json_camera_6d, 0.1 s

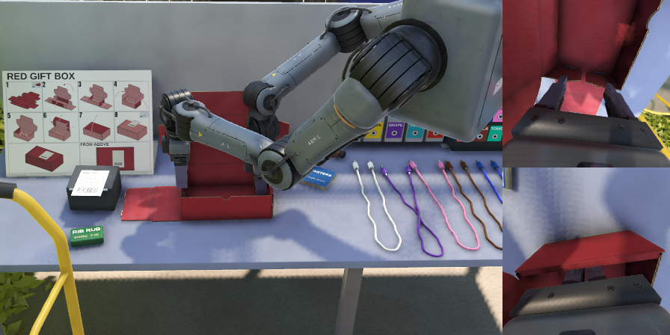R 25 70 1642, -3 83 56, 8 56 -82, 12. L -182 19 1581, -1 83 56, 8 56 -82, 70. Base. Camera 997, 2 -83 -56
{"right": {"position": [0.025, 0.070, 1.642], "rotation": [0.997, -0.022, 0.080, 0.078, 0.563, -0.823], "gripper": 0.012}, "left": {"position": [-0.182, 0.019, 1.581], "rotation": [0.997, -0.033, 0.071, 0.077, 0.562, -0.824], "gripper": 0.070}, "base": [0.000, 0.000, 0.000]}

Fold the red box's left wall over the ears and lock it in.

{"right": {"position": [0.026, 0.074, 1.644], "rotation": [0.997, -0.021, 0.080, 0.078, 0.563, -0.823], "gripper": 0.052}, "left": {"position": [-0.192, 0.017, 1.580], "rotation": [0.997, -0.032, 0.069, 0.075, 0.561, -0.824], "gripper": 0.035}, "base": [0.000, 0.000, 0.000]}
